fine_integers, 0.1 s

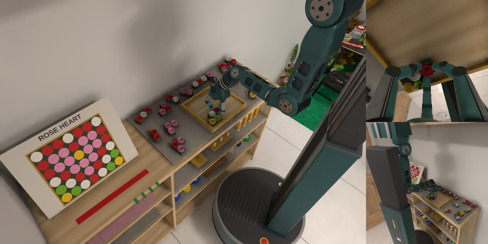R 371 -94 819, 0 0 -100, -96 -26 0, 27, tips 0 -22 152, 19 11 152, -20 11 152. Base. Camera 129 765 1731, 29 -58 -76, -89 -45 0
37089,-9380,81887,-24959,19069,7,2715,0,-2168,15242,1855,1071,15249,-1951,1126,15231,0,0,0

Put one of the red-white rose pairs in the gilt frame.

37089,-9381,81981,-24941,19094,8,2976,0,-2368,15242,1955,1171,15249,-2151,1226,15231,-4,0,-1
